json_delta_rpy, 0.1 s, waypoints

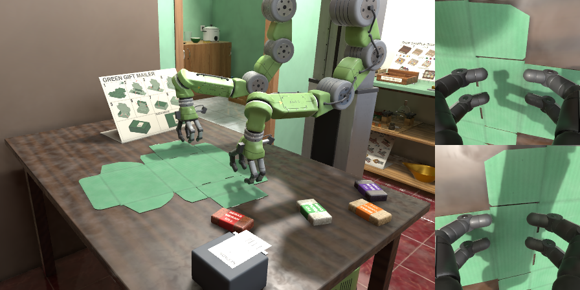R 457 -224 29, -2 21 -98, -8 97 21, 42, tips 18 -26 131, 18 31 131, -18 31 131, -18 -32 131. L 425 158 31, 1 -21 -98, -8 97 -21, 42, tips 18 26 131, 18 -32 130, -18 -32 130, -18 32 131. Base. Camera 1003 1071 544, -43 -83 -35, -89 45 2

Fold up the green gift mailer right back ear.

{"right": {"position": {"x": 38.2, "y": 1.8, "z": -0.3}, "rotation": {"roll": -0.1, "pitch": 0.1, "yaw": 0.0}, "grip": 0.36, "thumb": {"thumb_x": 0.0, "thumb_y": -3.5, "thumb_z": 0.3}, "index": {"index_x": 0.0, "index_y": -0.7, "index_z": -0.1}, "middle": {"middle_x": 0.0, "middle_y": -0.6, "middle_z": -0.1}, "ring": {"ring_x": 0.0, "ring_y": 0.5, "ring_z": -0.2}}, "left": {"position": {"x": 38.1, "y": 2.8, "z": 0.4}, "rotation": {"roll": 0.1, "pitch": 0.0, "yaw": 0.1}, "grip": 0.37, "thumb": {"thumb_x": 0.0, "thumb_y": 4.7, "thumb_z": 0.1}, "index": {"index_x": 0.0, "index_y": 0.9, "index_z": 0.0}, "middle": {"middle_x": 0.0, "middle_y": 0.9, "middle_z": 0.0}, "ring": {"ring_x": 0.0, "ring_y": -0.5, "ring_z": -0.3}}, "base": {"forward": -0.5, "left": -0.3, "turn_left": 0.0}}
